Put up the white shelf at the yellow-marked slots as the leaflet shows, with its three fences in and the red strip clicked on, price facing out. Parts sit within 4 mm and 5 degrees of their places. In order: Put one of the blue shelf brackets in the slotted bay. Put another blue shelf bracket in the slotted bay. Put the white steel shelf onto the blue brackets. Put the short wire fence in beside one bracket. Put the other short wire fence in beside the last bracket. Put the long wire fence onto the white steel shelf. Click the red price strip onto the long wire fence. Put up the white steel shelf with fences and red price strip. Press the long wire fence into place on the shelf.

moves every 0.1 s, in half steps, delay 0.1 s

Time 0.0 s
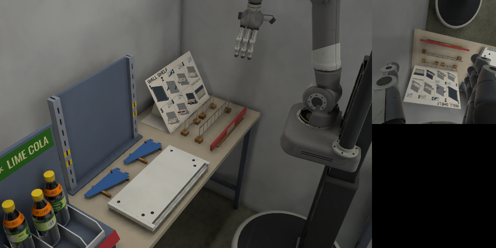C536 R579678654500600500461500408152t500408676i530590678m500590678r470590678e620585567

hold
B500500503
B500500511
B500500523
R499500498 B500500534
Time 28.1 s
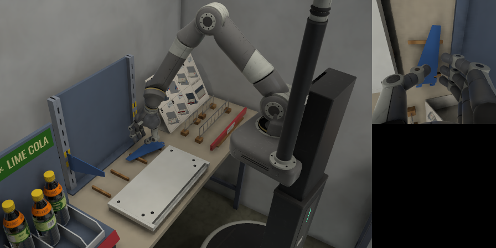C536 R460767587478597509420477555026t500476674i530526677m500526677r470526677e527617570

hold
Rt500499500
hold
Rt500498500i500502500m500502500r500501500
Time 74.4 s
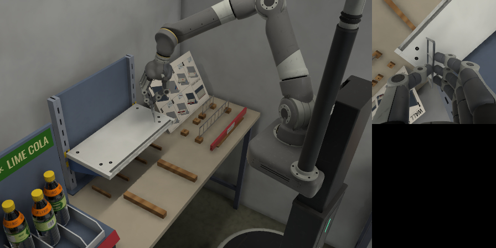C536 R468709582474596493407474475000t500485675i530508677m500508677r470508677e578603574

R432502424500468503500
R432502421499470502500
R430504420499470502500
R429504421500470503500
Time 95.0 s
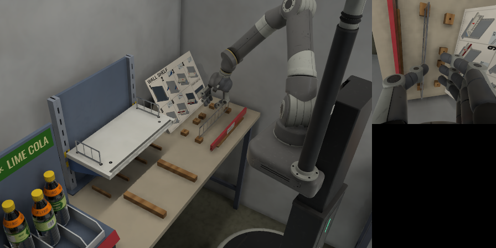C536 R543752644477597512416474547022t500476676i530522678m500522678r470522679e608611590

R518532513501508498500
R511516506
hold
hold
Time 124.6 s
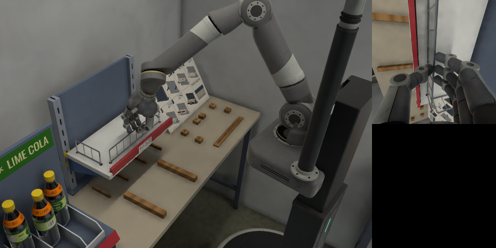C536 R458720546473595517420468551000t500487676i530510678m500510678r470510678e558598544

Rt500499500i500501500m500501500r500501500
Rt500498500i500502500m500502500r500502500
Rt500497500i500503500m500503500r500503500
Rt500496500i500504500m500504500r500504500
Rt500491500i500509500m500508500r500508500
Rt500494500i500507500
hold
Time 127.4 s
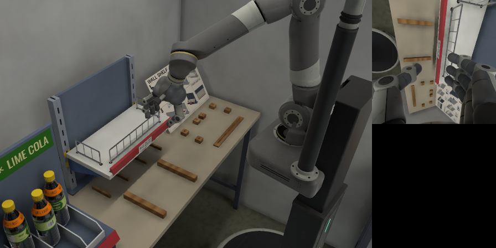C536 R483695530473595517420468550055t500460676i530538679m500539678r470538678e590584525

hold
hold
hold
hold
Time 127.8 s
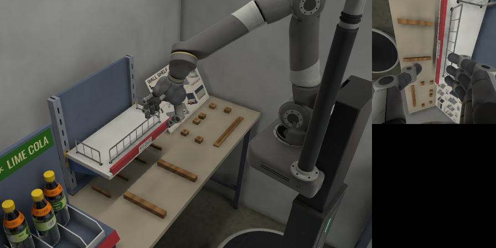C536 R483695530473595517420468550055t500460676i530538679m500539678r470538678e590584525

hold
hold
hold
hold
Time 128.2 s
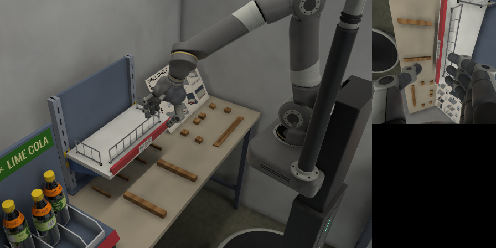C536 R483695530473595517420468550055t500460676i530538679m500539678r470538678e590584525

done
